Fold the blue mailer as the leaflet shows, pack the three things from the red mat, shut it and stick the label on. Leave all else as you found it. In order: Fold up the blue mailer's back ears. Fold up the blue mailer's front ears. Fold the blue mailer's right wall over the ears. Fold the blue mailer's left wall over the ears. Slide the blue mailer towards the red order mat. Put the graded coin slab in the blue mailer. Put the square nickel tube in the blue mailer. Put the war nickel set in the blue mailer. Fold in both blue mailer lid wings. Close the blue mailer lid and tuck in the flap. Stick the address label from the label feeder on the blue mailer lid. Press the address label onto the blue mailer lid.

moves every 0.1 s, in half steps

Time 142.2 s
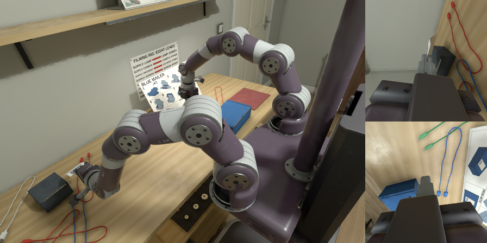C535 R496646483499600502427498568000e543552444 L382645388422526557521597485000e465572349

L594496556
L594496556501504501500
L594496556501506501500
R503498500 L592496554
L592496554500504500500
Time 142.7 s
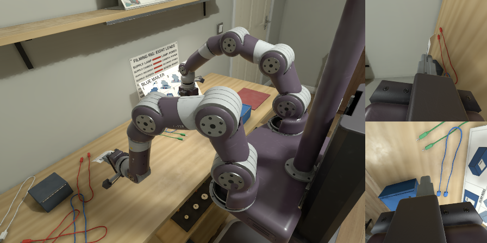C535 R497646483499600502427498568000e543552444 L407645403424526560520597484000e476567358

L594496556500506500500
L594496556
L592498554500504500500
L594498553501504501500
L594496553501506501500
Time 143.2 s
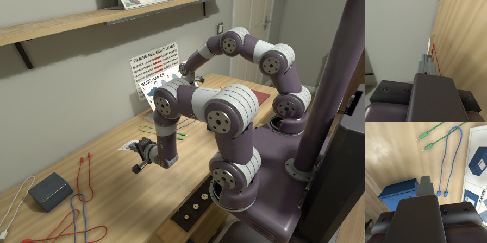C535 R497646483498600502427498568000e543552444 L431645418426526562520597483000e489564369

L594496553
L592496554500504500500
L592498554500506500500
L592498554
L589496552500504500500
